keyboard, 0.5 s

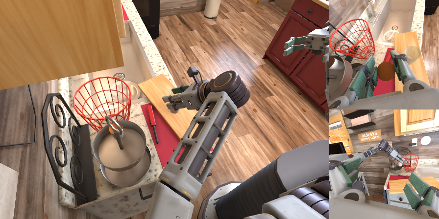R 498 371 534, -81 7 -58, -50 41 76, 112. L 51 492 413, -54 70 46, 65 0 76, 42. Camera 742, 3 81 59, 100 -4 0

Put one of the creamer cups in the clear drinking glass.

L> d37 f23 w79 q5 x4
